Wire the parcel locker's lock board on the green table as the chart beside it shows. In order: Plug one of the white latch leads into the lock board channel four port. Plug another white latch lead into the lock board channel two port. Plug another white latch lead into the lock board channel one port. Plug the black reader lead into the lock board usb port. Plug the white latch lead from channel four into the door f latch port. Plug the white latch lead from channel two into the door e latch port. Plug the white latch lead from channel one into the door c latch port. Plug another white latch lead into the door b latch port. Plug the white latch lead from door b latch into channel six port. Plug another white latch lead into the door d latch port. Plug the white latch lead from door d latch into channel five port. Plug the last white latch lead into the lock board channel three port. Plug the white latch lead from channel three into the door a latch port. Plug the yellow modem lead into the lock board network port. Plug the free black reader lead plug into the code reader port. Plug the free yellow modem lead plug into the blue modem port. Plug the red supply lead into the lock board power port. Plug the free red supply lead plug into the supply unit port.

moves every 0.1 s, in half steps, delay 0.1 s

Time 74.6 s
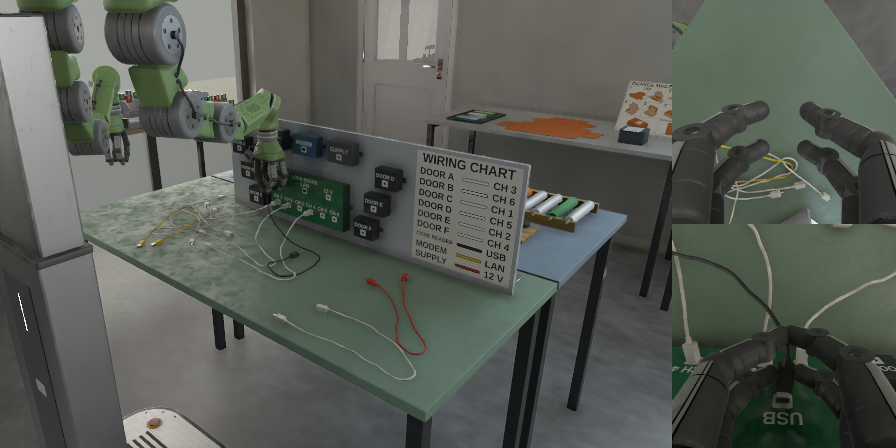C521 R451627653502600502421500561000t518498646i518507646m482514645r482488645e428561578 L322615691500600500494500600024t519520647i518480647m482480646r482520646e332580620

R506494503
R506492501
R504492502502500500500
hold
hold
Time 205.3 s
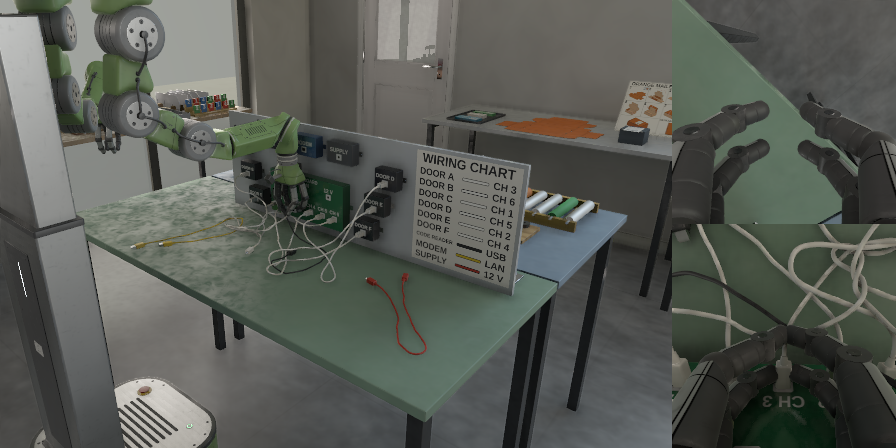C521 R467641644504600505421500561000t519498646i518506647m482511646r482488645e412574586 L302615729501600500494500600024t519520647i518480647m482480647r482521647e312573656

hold
R507498505
R502498502
R500498498
R498498498
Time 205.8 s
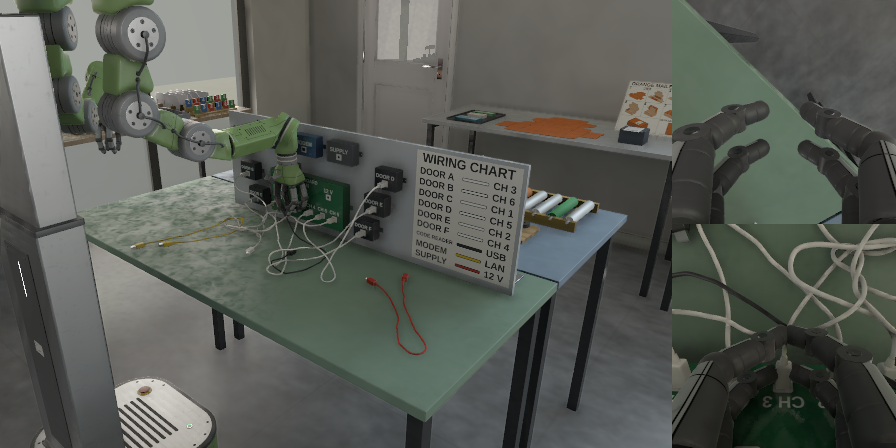C521 R467641644504600506421499561000t519498646i518506647m482511646r482488645e411574585 L302615729501600500494500600024t519520647i518480647m482480647r482521647e312573656

R498498498
R498498498
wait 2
Ri500454462m500457467r500543469
R500498500t500522484i500465474m500466478r500534479
Rt500500496i500490493m500489494r500512495
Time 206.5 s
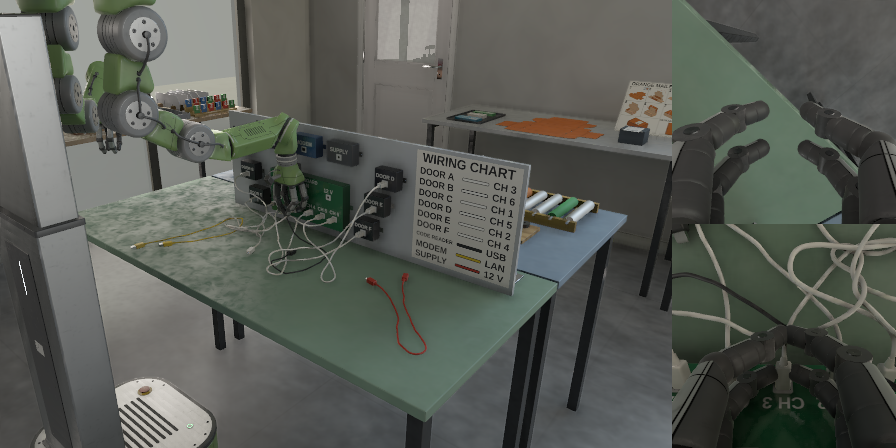C521 R467641644504600506421499562000t519498646i518506647m482511646r482487645e410574584 L302615729501600500494500600024t519520647i518480647m482480647r482521647e312573656

R500496500t500484500i500511499m500507500r500495500
Rt500484501i500515500m500510501r500492501
R500494498i500518502m500510501r500492501
R498490496i500514502
R495484492498500500500i500510501m500502500r500498500
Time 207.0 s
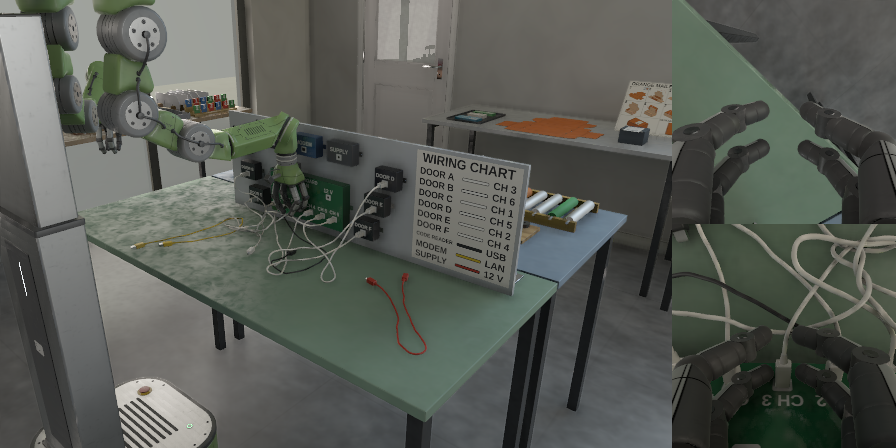C521 R467641644504600507421499562022t519481646i518519646m482520647r482480646e410574584 L302615729501600500494500600024t519520647i518480647m482480647r482521647e312573656

R493470491
R491452489496500502500i500501500m500499500r500501500
R488434483496500502500i500496500m500499500e498484496
R484424475494500505500i500494500e495484492
R486424461494496505500e491478487 Le500500500
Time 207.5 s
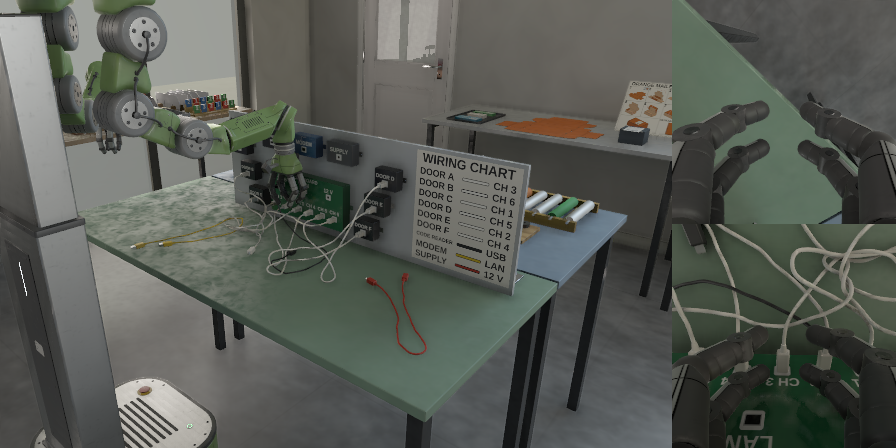C521 R465631642504600504421500562029t519480647i518525647m482521647r482479647e409571583 L302615729501600500494500600024t519520647i518480647m482480647r482521647e312573656

R493430444494494505500
R511454421496488502500
R530480403496482502500
R539494392496476502500
R543496392496472502500
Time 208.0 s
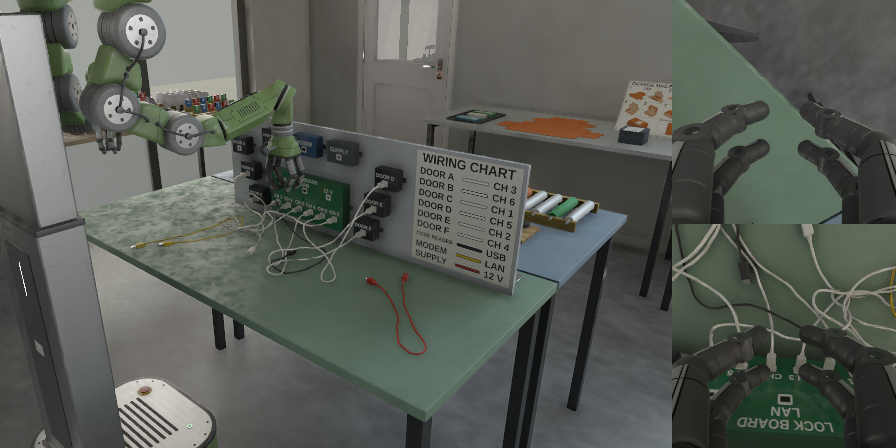C521 R467617624501600501415500553024t519480647i518520647m482520647r482480647e406568575 L302615729501600500494500600024t519520647i518480647m482480647r482521647e312573656

R543496392498468500500
R545498392498468500500
R545496394498468500500
R547494395498466500500
R547496397500466498500
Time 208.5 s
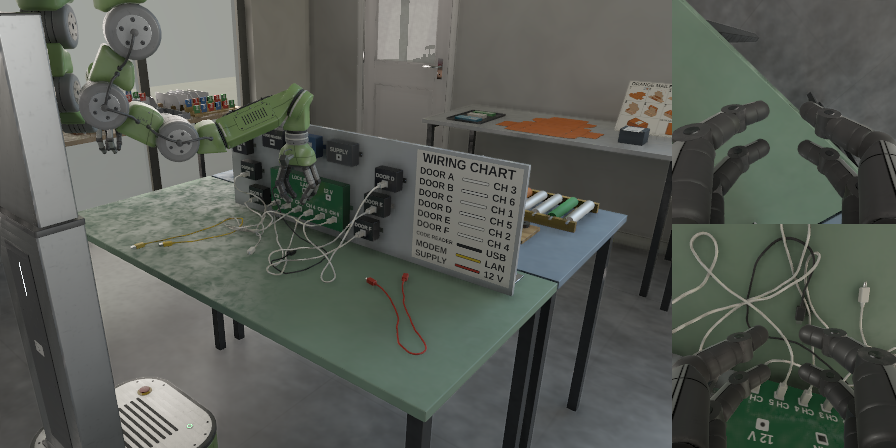C521 R477616599500600501405500531024t519480647i518520647m482520647r482480647e407569570 L302615729501600500494500600024t519520647i518480647m482480647r482521647e312573656

R549496397500468498500
R546496406498470498500
R541496416498470500500
R534498433498474498500
R527498445498480498500
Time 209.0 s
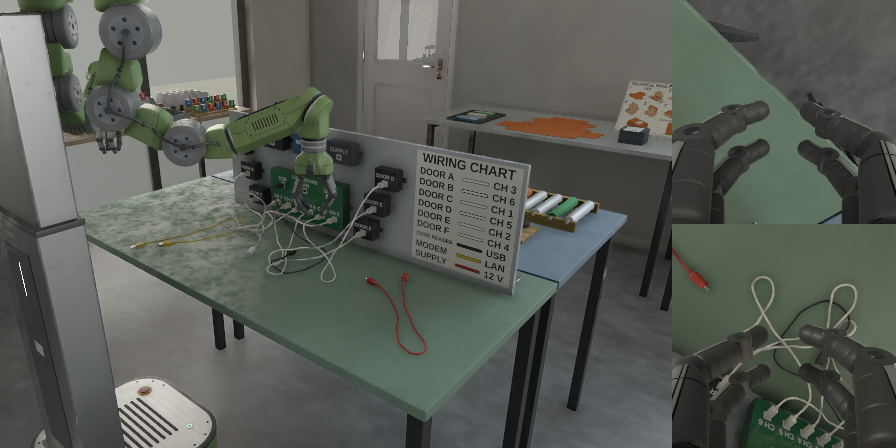C521 R488615575500600501400500503024t519480647i518520647m482520647r482480647e414571566 L302615729501600500494500600024t519520647i518480647m482480647r482521647e312573656

R519498460498488498500
R512496473500492500500
R505498488
hold
hold
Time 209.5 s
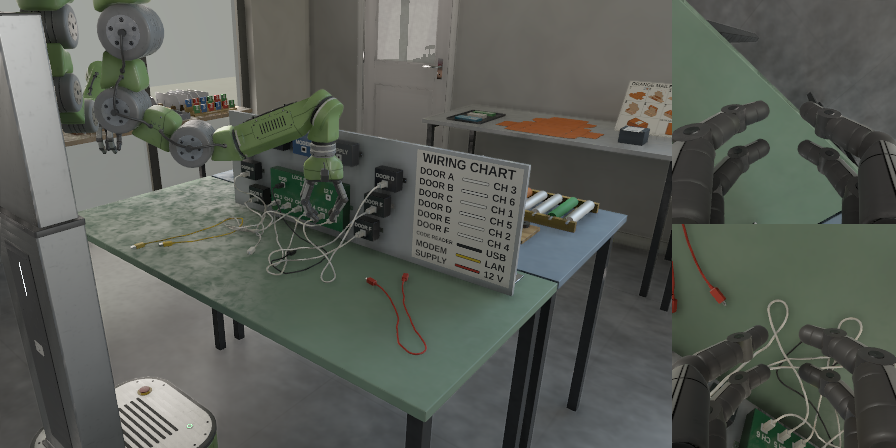C521 R493615566500600501400500491024t519480647i518520647m482520647r482480647e418571564 L302615729501600500494500600024t519520647i518480647m482480647r482521647e312573656

hold
R500498498
hold
B500499500
B499494500
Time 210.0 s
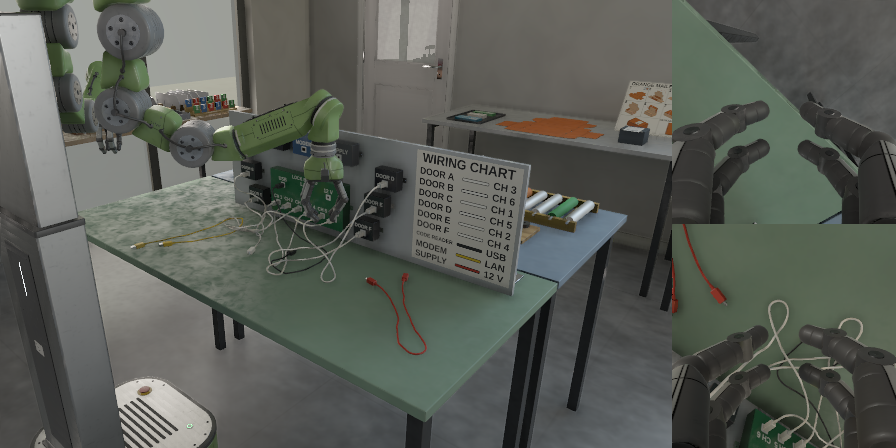C521 R493615566500600501400500491024t519480647i518520647m482520647r482480647e419571564 L302615729501600500494500600024t519520647i518480647m482480647r482521647e312573656

B498486500
B497477500
B496470500
R505504492 B495463500
R503502494500500500500 B494457500
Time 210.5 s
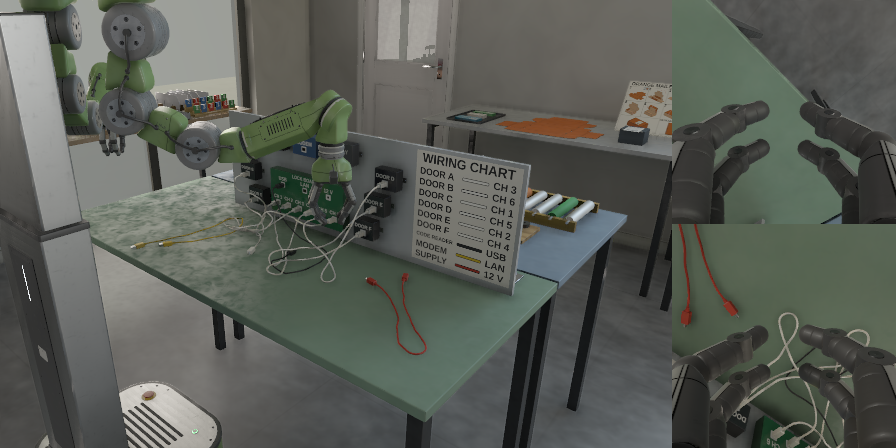C521 R500615558500600500400500491024t519480647i518520647m482520647r482480647e424571558 L308615722501600500494500600024t519520647i518480647m482480647r482521647e318573649

B494451500
B493446500
B492442500
B492438500
B491435499
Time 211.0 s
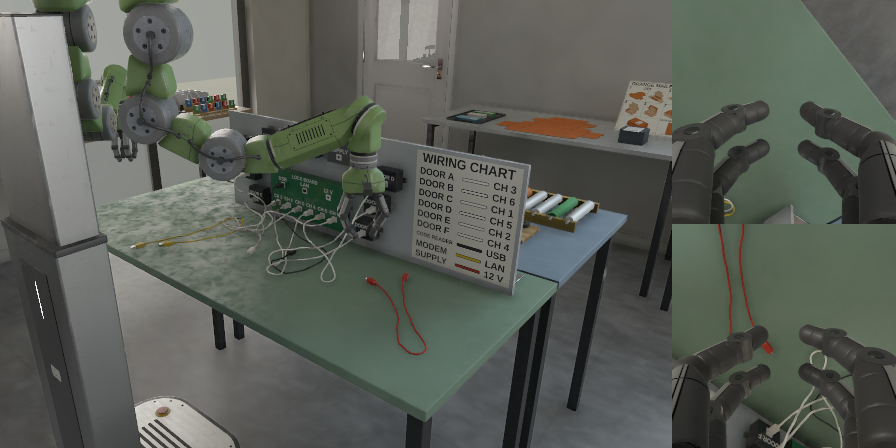C521 R520615536500600500400500491024t519480647i518520647m482520647r482480647e445571534 L329615699501600500494500600024t519520647i518480647m482480647r482521647e339573625

B491433499
B491432499
B491432500
B491433500
B491434500
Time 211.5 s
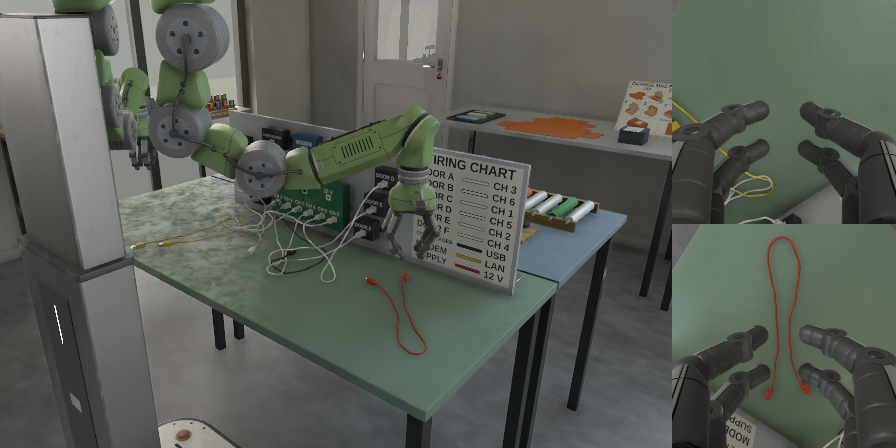C521 R544615509500600500400500492024t519480647i518520647m482520647r482480647e468571508 L353615672501600500495500600024t519520647i518480647m482480647r482521647e362573599

R496498500 B492437500
B492440500
B493445500
B493450500
B494456500
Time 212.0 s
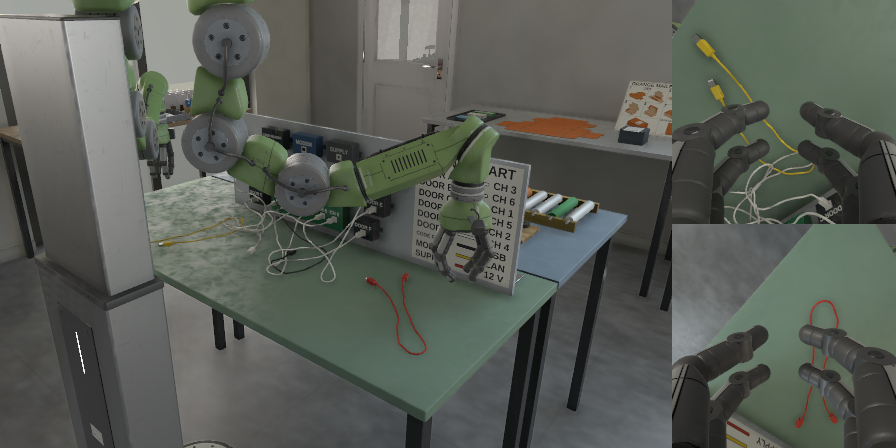C521 R564615486500600501400500492024t519480647i518520647m482520647r482480647e488571485 L373615650500600500495500600024t519520647i518480647m482480647r482521647e382573577

B495462499
B496469499
B497476500
B498484501
B499492500
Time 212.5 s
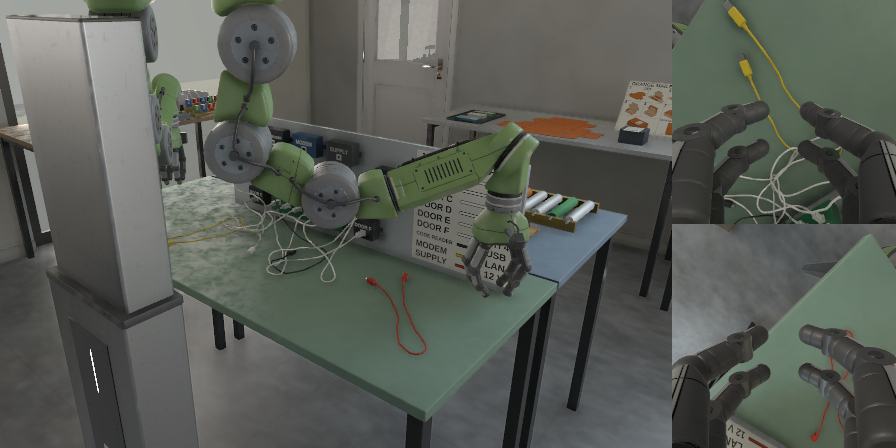C521 R574615474500600501400500492024t519480647i518520647m482520647r482480647e498571474 L383615638500600500495500600024t519520647i518480647m482480647r482521647e392573565

hold
hold
hold
hold
hold
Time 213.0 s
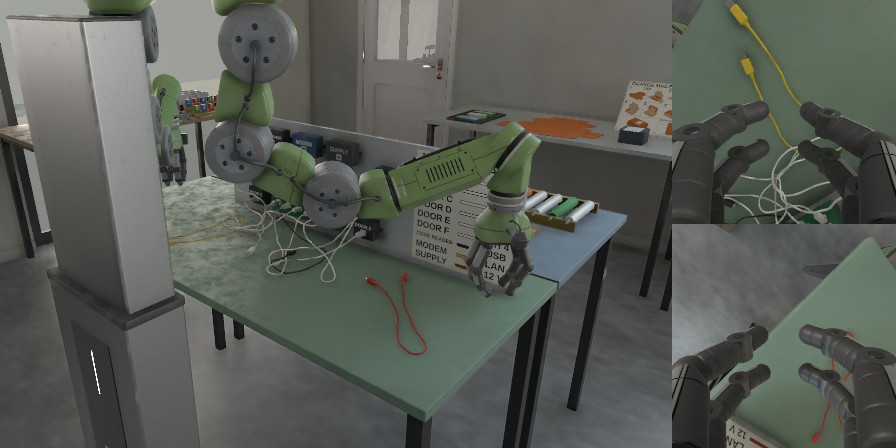C521 R573615475500600500400500492024t519480647i518520647m482520647r482480647e499571473 L383615639501600500495500600024t519520647i518480647m482480647r482521647e393573565

hold
L502498496500496500500
L504500496500492500500
L506502495500484500500
L507500493500474500500
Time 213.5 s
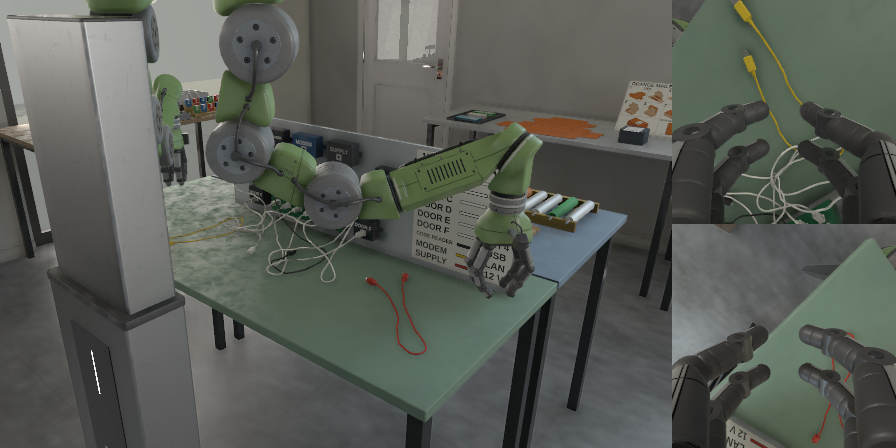C521 R574615474500600500400500492024t519480647i518520647m482520647r482480647e499571473 L384615638501600500491500600024t519520647i518480647m482480647r482521647e393573564

L513500489500464500500
L517502486500456500500
L521502486500448500500
L525502484500438500500
L530502481500428500500
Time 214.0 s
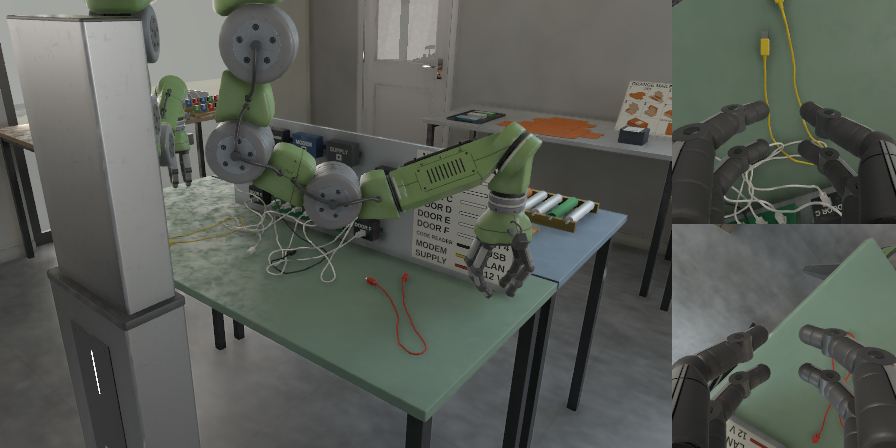C521 R574615474500600500400500492024t519480647i518520647m482520647r482480647e499571473 L389616635500600500449500586024t519520647i518480647m482480647r482521647e395571560

L532502481500420500500
L539504483500412500500
L545504482500406500500
L549504484500402500500
L551506483500400498500
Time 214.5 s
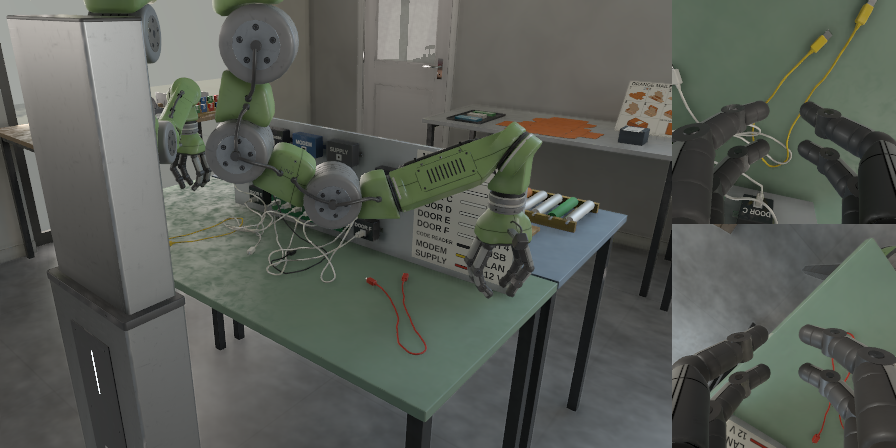C521 R574615474500600500400500492024t519480647i518520647m482520647r482480647e499571473 L398617631499600500406499533024t519520647i518480647m482480647r482521647e397568555

L553508485500400498500
L555508487500400498500e509490493
L555506489500402498500
L555508491500402498500
L553508491500400498500e508494501
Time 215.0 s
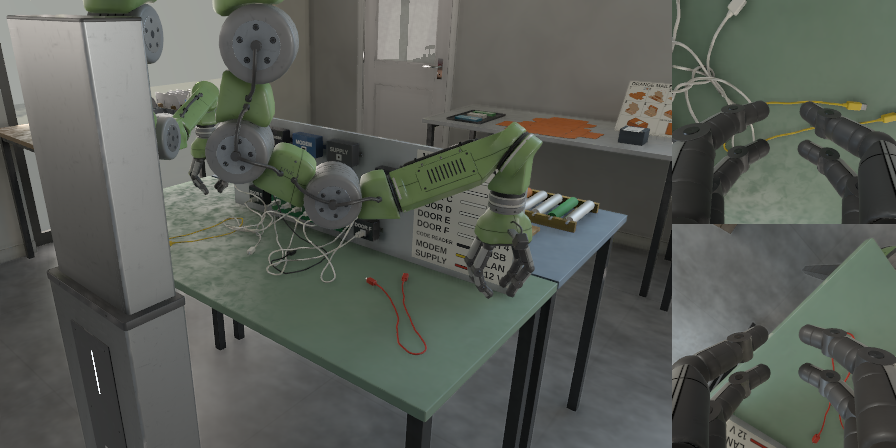C521 R574615474500600500400500492024t519480647i518520647m482520647r482480647e499571473 L414619628500600500419500441024t519520647i518480647m482480647r482521647e400564552

L549510492500400500500e508500501
L547510492500400500500e508500503
L543510492500400498500e508500503
L539512492502400498500e508502501
L537512493502402498500e508498501
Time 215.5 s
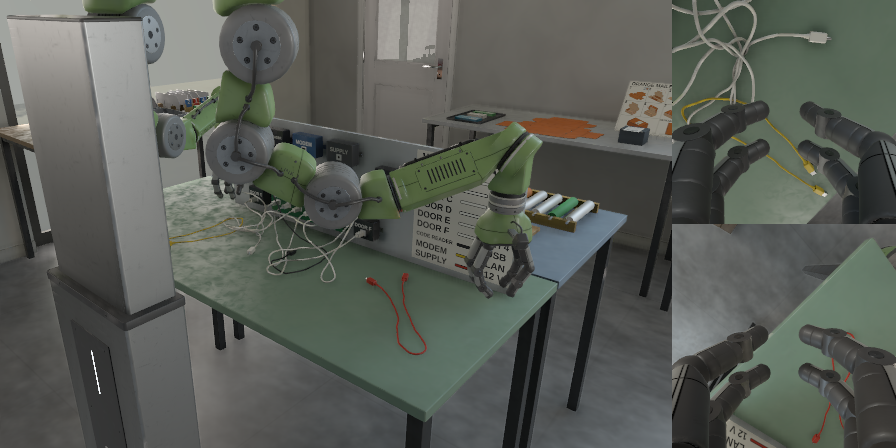C521 R574615474500600500400500492024t519480647i518520647m482520647r482480647e499571473 L426621626500600500485500401024t519520647i518480647m482480647r482521647e402564553

L533514489500402500500e506502499
L529514487500404498500e506504497
L527516484500412498500e503504494
L524514482500420500500
L522518478500430500500
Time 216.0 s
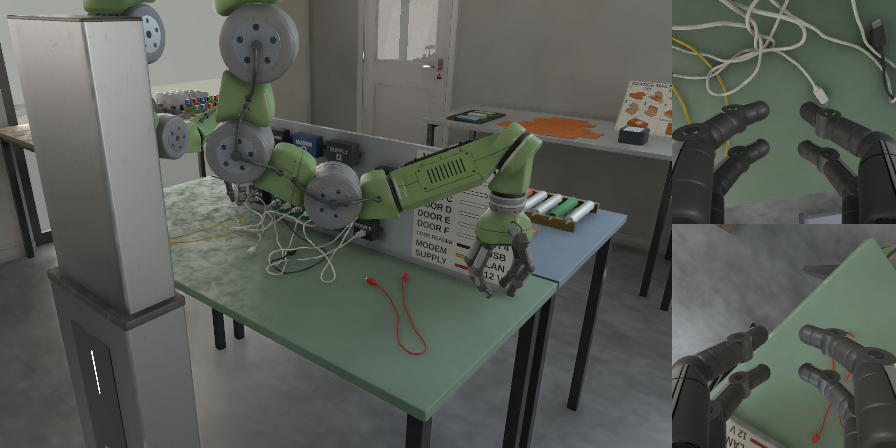C521 R574615474500600500400500492024t519480647i518520647m482520647r482480647e499571473 L434625623500600500563500422024t519520647i518480647m482480647r482521647e403564553

L520518480500438498500e501508490
L518518480500448498500e499512490
L516518480500458500500e501508492
L515518483500468500500e501502492
L515520485500476500500e501504494
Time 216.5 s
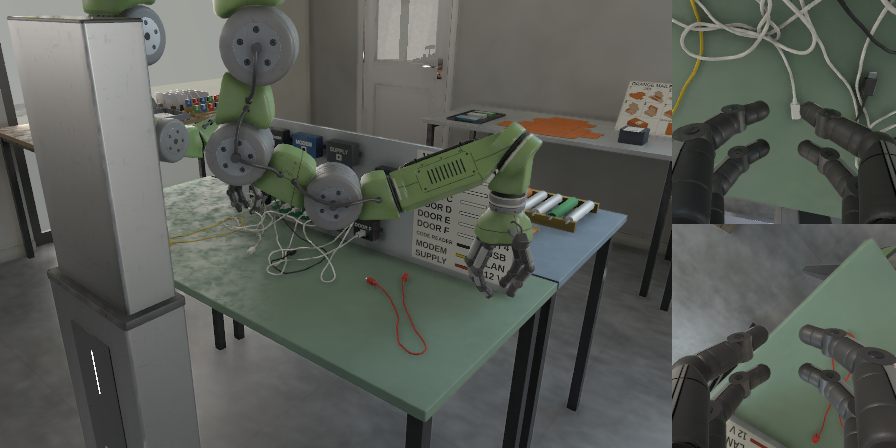C521 R574615474500600500400500492024t519480647i518520647m482520647r482480647e499571473 L440631617500600500593500462024t519520647i518480647m482480647r482521647e403565550

L513522487500486500500
L511526489500492500500
L507528491
L502526496
L498516498
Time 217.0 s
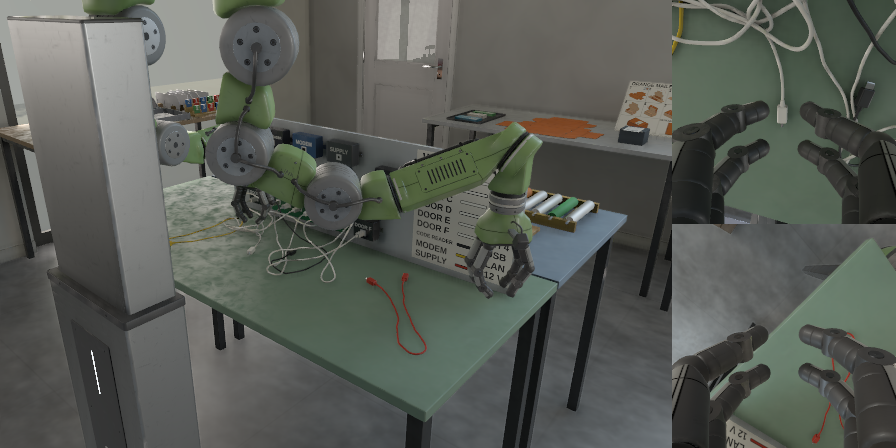C521 R574615474500600500400500492024t519480647i518520647m482520647r482480647e499571473 L443637615500600500595500469024t519520647i518480647m482480647r482521647e404567549

hold
hold
hold
L496506500
L496516500
L496530500
